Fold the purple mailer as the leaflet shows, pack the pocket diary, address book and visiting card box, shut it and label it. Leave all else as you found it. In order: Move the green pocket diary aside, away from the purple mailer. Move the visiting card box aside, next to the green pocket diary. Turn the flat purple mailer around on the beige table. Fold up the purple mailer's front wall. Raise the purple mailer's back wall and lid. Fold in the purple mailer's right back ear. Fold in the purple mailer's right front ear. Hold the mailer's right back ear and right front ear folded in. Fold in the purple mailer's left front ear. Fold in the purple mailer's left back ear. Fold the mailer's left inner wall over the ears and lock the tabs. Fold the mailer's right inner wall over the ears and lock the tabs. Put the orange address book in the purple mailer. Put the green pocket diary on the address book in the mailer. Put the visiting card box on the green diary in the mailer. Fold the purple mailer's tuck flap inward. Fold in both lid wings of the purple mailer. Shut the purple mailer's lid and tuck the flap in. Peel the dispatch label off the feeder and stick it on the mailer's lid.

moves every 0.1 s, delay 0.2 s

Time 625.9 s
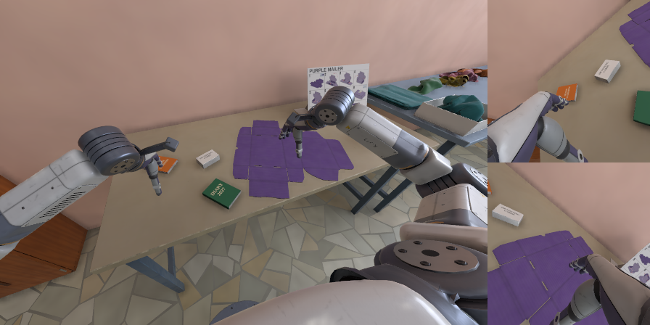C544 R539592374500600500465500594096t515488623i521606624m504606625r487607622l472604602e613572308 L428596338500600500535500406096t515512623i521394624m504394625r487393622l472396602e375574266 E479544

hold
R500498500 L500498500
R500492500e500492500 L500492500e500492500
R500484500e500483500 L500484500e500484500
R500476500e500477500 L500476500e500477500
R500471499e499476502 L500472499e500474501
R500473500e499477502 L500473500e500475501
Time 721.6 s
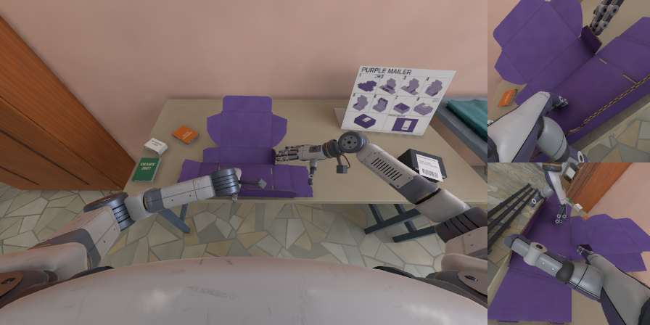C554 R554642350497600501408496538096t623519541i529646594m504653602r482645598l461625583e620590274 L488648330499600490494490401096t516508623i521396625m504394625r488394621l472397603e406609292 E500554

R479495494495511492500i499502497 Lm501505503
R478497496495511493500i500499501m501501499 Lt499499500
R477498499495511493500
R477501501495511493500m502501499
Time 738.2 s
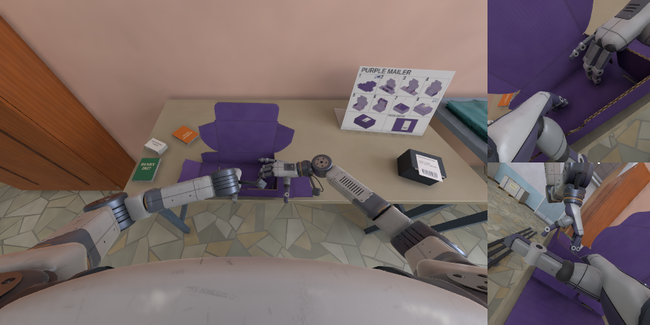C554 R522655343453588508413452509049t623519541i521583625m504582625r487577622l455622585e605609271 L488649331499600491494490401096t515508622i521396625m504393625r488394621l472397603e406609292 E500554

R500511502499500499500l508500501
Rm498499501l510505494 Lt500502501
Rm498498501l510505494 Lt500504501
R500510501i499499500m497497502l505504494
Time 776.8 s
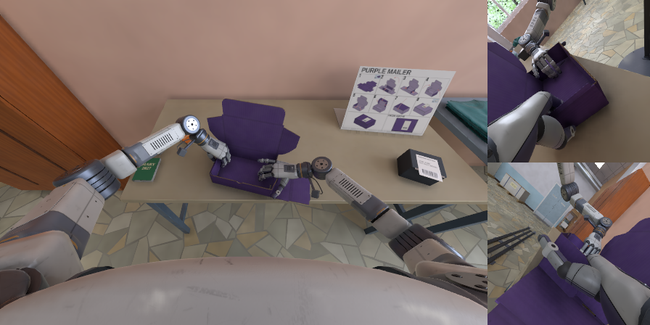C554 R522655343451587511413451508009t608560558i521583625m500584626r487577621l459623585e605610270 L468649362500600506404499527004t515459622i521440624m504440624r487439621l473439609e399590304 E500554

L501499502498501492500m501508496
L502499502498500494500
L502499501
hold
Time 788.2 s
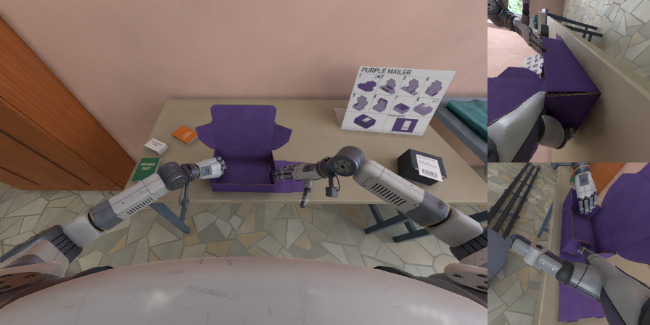C554 R550644331513599494409514540096t623519541i527643597m505653602r482644599l460622587e621593266 L464649354497574567400503493006t513461624i521441624m504440625r487439622l473438609e381606267 E500554

R487496514499487497500l500501498
R487495515499488496500i501501499r498502498
R488494515499488495500i501501498r496501498l499501498
R487493512499488494500i501502498r495501498l499501498
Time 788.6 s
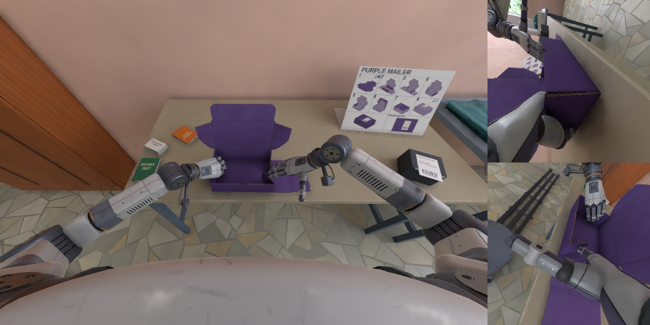C554 R545642336518598496404519523096t623519541i527643597m505653602r483645598l461620588e615596276 L464649354497574567400503493006t513461623i521441624m504440625r487439621l473438609e381606267 E500554

R486493509499489493500i501502498
R485494504499489493500i500501499r498502498l500502498
R485495499499490494500r502502498l500502498
R489497487500490497500r503502498
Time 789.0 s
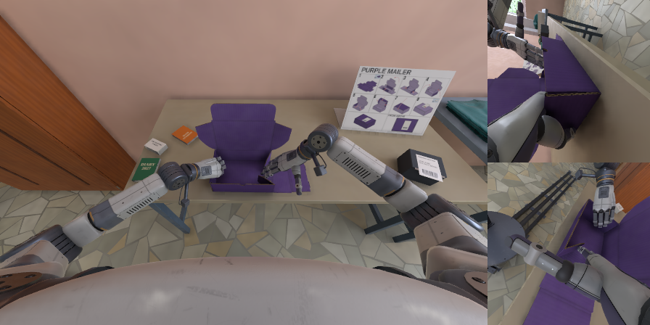C554 R540639339527596498404527507096t623519541i527644596m505653602r479644599l461619589e608596286 L464649354498574567400503493006t513461623i521441624m504440625r487439621l473438609e381606267 E500554

R494500480500493500500r502502498l500501498
R503503491500501503500i500499501r501502498l500501498 L499505500
R508502509500509505500i501498502r500502498 L499501501r501501500
R511490521500510504500i502498503r500502498l500501498 L498501501
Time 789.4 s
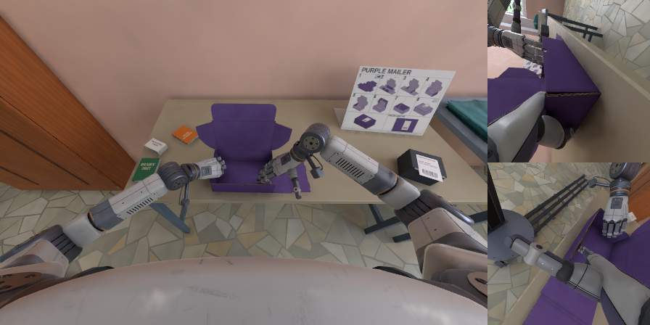C554 R538639334529596501404529499096t623519541i526644596m505653602r482646596l461620589e608597286 L464648354498574567400503493006t513461623i521441624m504440625r487438621l473437609e381606267 E500554

R512476523500507503500i503498502r500502498
R513471518500503507500i502500500l499501498 Lr500502499
R515477511501501513500i500501499l499501498
R518486506501500516500i498502498r500501498
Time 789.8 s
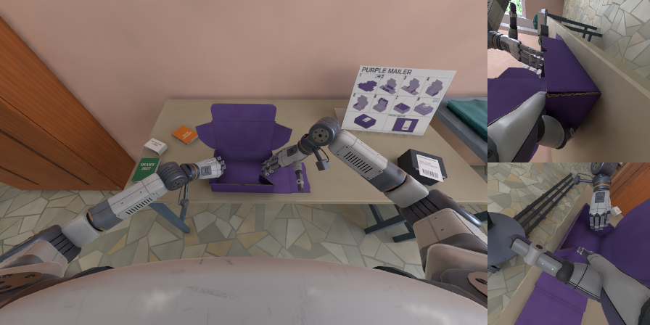C554 R542632341522598498403522509096t623519541i528642599m505653602r482648594l461619590e610594286 L464648353497574567400502493006t514461623i521440624m504439625r488438622l473437609e381605267 E500554

R521492504502500517500l500502498
R532500502502500516500i499501499l500502498
R546507501502501515500r500502498
R555513500501500512500l500501498
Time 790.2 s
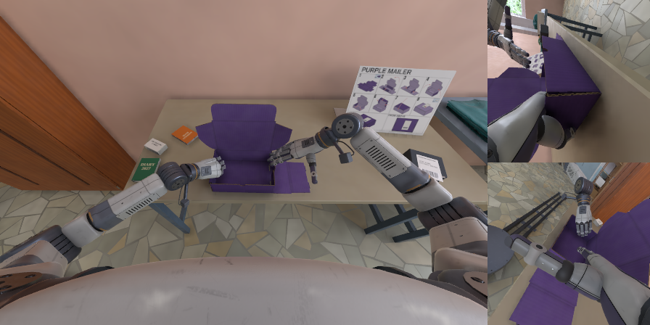C554 R550628343500600500400500509096t623519541i527644597m505653602r482646596l461620589e617592277 L464648353497574567400502493006t514461623i521440624m504439625r488438621l473437609e381605267 E500554

R558517500501500510500i500501498l500501498
R557521500500500507500
R553521499500500504500i500501499r500499501l500501498e508494487
R543518499500500502500i500499502e505495493
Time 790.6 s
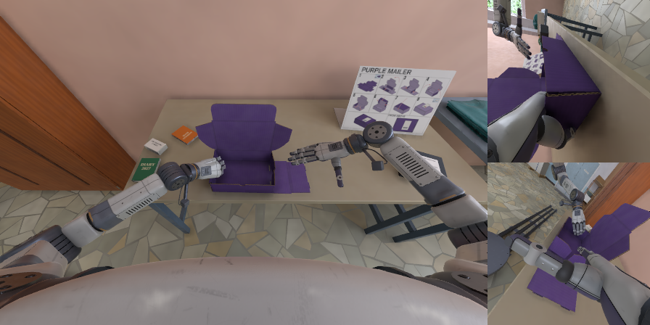C554 R571634343485599501402485510096t623519541i527645595m505653602r482648594l461619590e623589266 L464648353497574567400502493006t514461623i521440624m504439625r488438621l473437609e381605267 E500554

R531513500500500501500r500499502l500502498 Lt502489497
R517508500i500501499r500498502l499502498 Lm500504499
R506504500500500500500
R500501500r500499501l499501498 Li500502499
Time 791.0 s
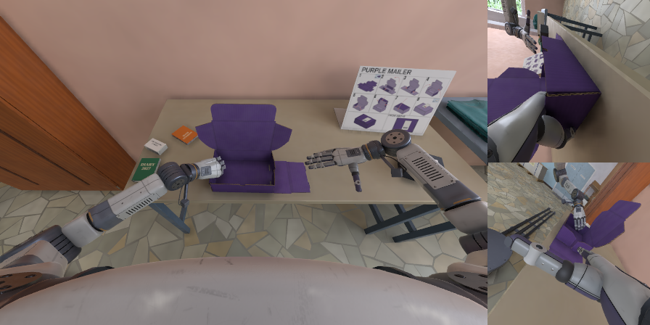C554 R585640343482598501402482510096t623519541i527644596m505653602r482646596l461620590e624588264 L464648353497574567400502493006t514461624i521440624m504439625r488438621l473437609e381605267 E500554

Ri500502498l500501498 Lm500504498
Lt501489496
R505504499i500499502r500499501l500504496 Lt501495498i500501500m500502499r500501500
R515510497i500497504 L499502501502500499500t501500500i500500501m500500501r500500501
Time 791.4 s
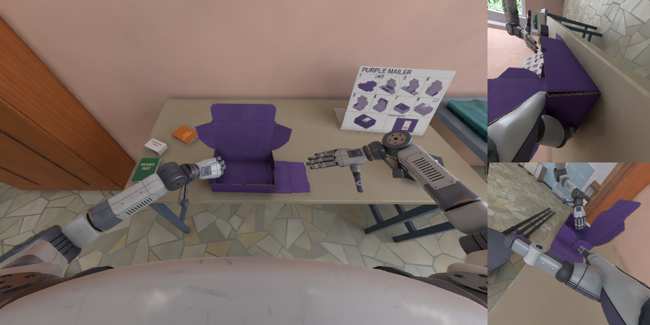C554 R585640343482598502402482510096t623519541i527647593m505653602r482645597l461619590e624588264 L464648353497574567400502493006t513461624i521440624m504440625r488438621l473437609e381605267 E500554

R526519494500501500500i500497503 L499503501502500497500t500502500i500498500m500498500r500498500l500498500
R533528492500502500500i500501499l499503496 L498503501501500495500t500504500i500495500m500496500r500496500l500496500
R528533493i500503496l499503496 L497504500501500493500t500513500i500489500m500489500r500491499l500490500
R516534496 L496504500501500492500t501528499i500477501m500484500r500484500l498480501
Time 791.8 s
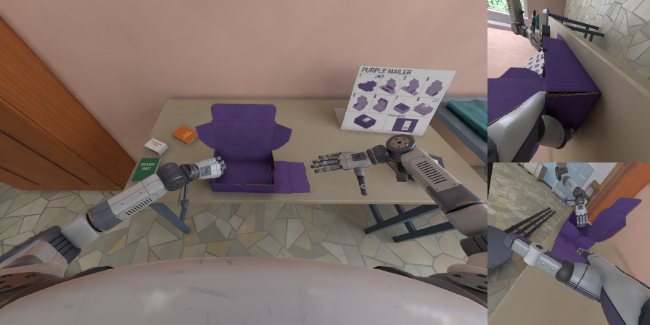C554 R593646341482598502402482511096t623519541i527643598m505653602r482644598l461622586e625589262 L464648353500574568400506493011t514464624i521438624m504438625r488436622l473436609e380605266 E500554

R503531499 L496504500501500491500t501534500i500468501m500472500r500476501l497471498
R494527500 L496504501500501492500t501530500i500470500m500476501r500470500l499476496
R484521501500501500500 L496504501501501494500t501519500i500484499m500480499r500479499l502487496
R474513501500501502500 Lm500490499l502494497
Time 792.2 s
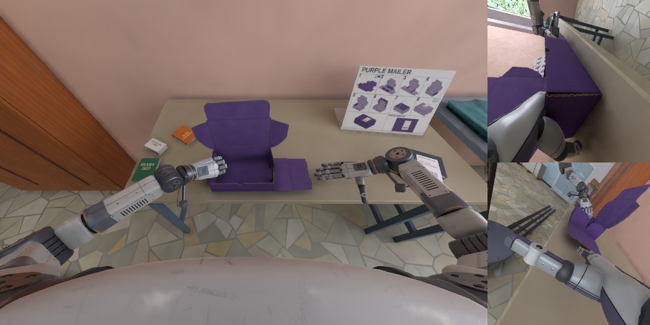C554 R597659340482598502402482512096t623519541i527645596m505653602r482644598l460624584e621594263 L464648353508574567402517493075t515497625i521405626m504410626r487410623l470406608e378602266 E500554

R468506501500500503500e496507499 L498504500501500498500t500503500
R469501502501500504500 Lm500498500
R477500502 L499504500501500500500
R488500501
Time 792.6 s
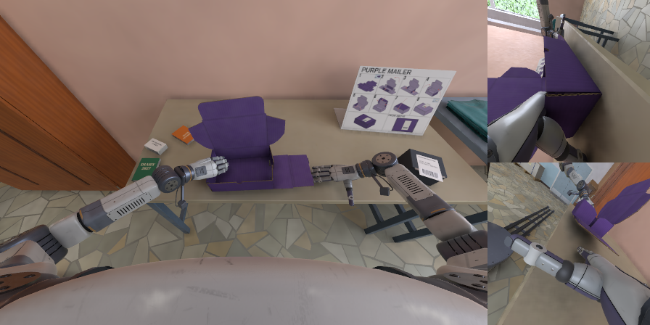C554 R586662340479598502403479512096t623519541i527645596m505653602r482644598l460624584e619597263 L463648354510573567402520493091t515507624i521400625m504400625r487399621l472401605e377601266 E500554

hold
hold
hold
hold
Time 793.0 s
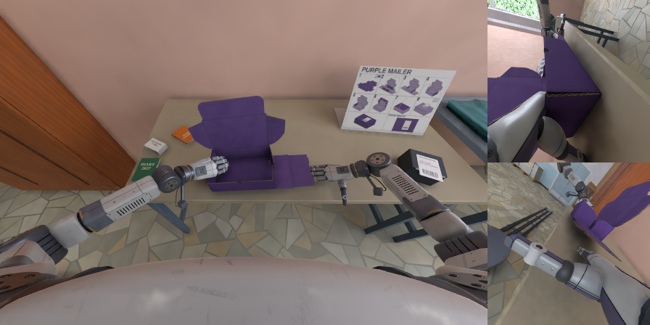C554 R583662340478597503403478512096t623519541i527645596m505653602r482644598l460624584e619598263 L463648353510573567402520493091t515506624i521400625m504400625r487399621l472401605e377601266 E500554

L500504500501500503500
L501504500501499507500
L502503500502500510500
L502502502502502511500
L502498505502507509500
